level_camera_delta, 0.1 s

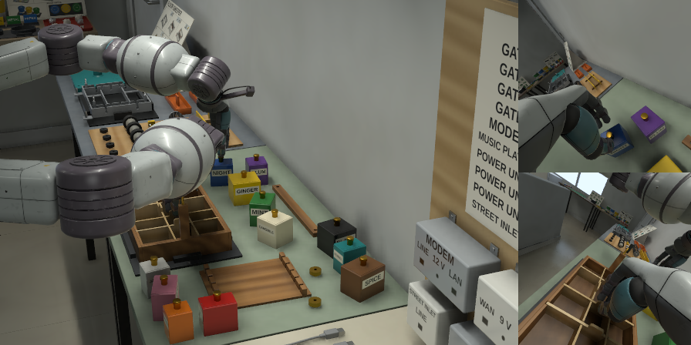R -212 784 1606, -7 100 6, -33 -8 94, 0, tips 21 48 153, 33 69 154, 10 68 155. L -118 748 1903, 1 100 1, 8 1 -100, 31, tips 21 -32 153, 34 -84 154, 9 -84 155. Base. Camera 1708, -1 40 92, 100 2 0

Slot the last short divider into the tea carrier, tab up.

R500501500500500500501t500508498i499495498m499495498 L500503500500500500499t500498500i501500501m500501500 B500500500
